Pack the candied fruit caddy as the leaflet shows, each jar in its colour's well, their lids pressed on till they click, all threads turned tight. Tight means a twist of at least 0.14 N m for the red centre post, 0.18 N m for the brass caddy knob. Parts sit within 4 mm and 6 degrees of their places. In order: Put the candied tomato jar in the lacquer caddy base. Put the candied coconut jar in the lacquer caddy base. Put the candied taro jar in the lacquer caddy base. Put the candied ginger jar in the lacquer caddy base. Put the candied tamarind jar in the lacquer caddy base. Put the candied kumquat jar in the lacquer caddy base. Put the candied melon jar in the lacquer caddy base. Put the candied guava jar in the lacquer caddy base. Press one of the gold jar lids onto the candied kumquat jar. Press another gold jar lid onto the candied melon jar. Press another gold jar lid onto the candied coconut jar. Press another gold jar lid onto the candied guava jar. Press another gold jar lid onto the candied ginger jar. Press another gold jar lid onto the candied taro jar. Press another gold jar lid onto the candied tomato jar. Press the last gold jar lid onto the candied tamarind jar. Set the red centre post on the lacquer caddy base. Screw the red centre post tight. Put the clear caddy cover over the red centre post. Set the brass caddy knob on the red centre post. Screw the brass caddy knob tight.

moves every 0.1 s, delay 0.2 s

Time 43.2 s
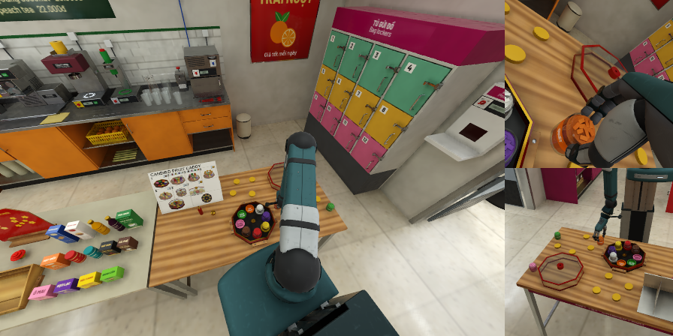C548 R538728383500600500512500599041t516518624i522574625m504573625e538587353 E475548

R443500508500487501500
R444500508500487501500
R446502506500488500500
R458513505500490500500
R472526503500494500500
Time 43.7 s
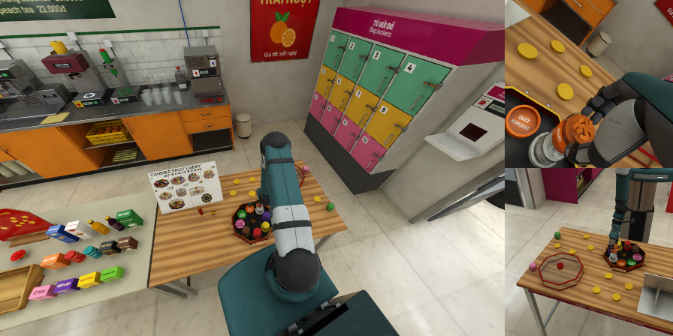C548 R509729387500600500487500599041t517518624i521574626m504573625e517588353 E475548

R485529502t500520496m500494499
R494524500
R499513499
R500504499501500500500
R500500500
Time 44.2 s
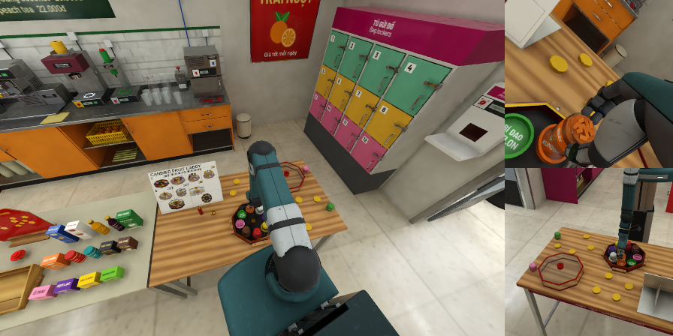C548 R496740389500600499477501597041t516518624i521575626m504573625e508599354 E475548

hold
R500501500
R500505499
R501510499
R501513500
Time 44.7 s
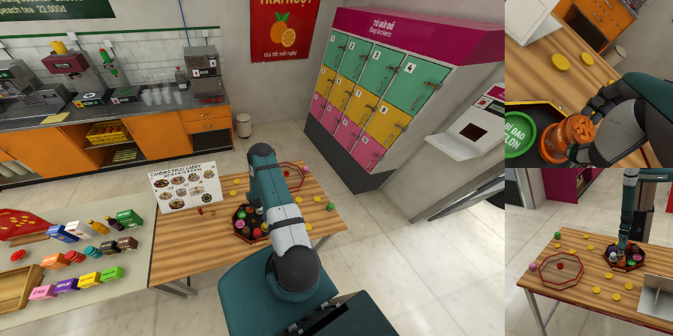C548 R496741389500600500477500597041t516518624i521575626m504574625e508601355 E475548

R500512501
R500510500
R500506500
hold
R500501500
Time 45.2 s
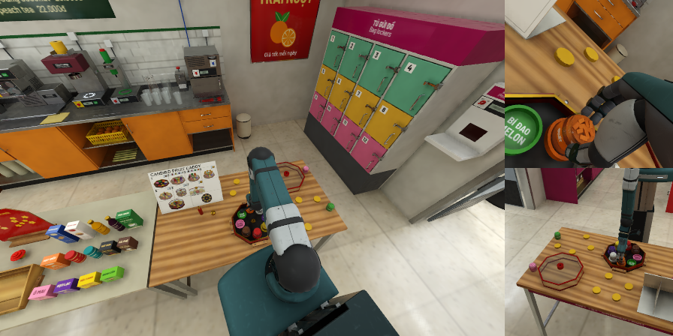C548 R496747389500600500477500597041t516518624i521575626m504574625e508606355 E475548

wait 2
Rt501515497i500490498m500495499
R500500500t500505500i500497500m500498500
R500499500t500499500i500501500m500501500
R500498500t500497500i500503500m500503500
R500490500t500496500i500505500m500505500
R503481500500501500500t500490500i500510500m500511500
R518478500500505500500t500493500i500508500m500509500
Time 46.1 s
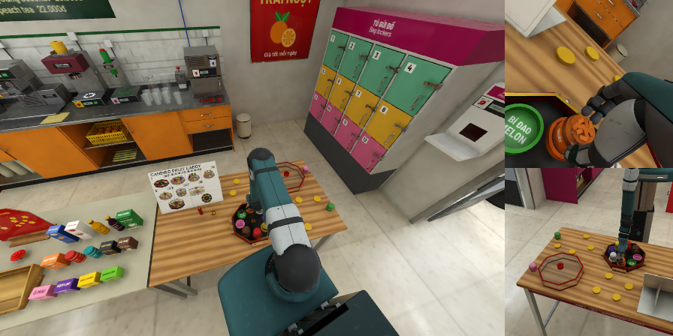C548 R496747389500600500477500597045t516516624i522576626m504575626e508607355 E475548

R535481500500509500500
R547488501500511500500
R553494501499512500500
R555498501499513500500
R556500501500513500500
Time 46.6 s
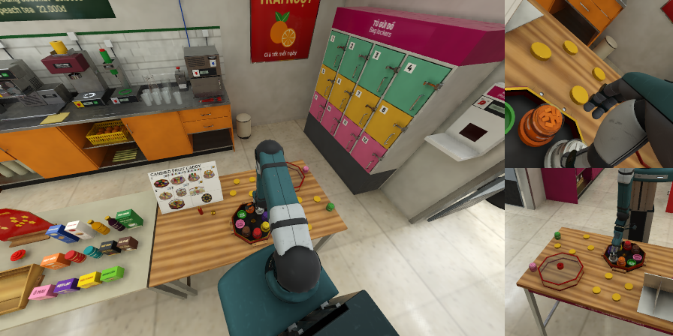C548 R508738389500600501488499599062t516508624i522586626m504585626e517598356 E475548

R556500501500513499500
R556500501500513499500
R556500501500513500500
R556500500500513500500
R557500500500512499500
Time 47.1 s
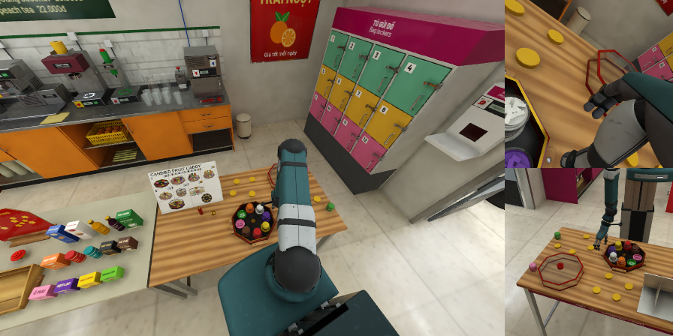C548 R536738390500600500512500599062t516508624i522586626m504585626e537597356 E475548

R557500500500512499500
R556500500500512500500
R556499500500512500500
R556499500500511499500
R556500500500510499500
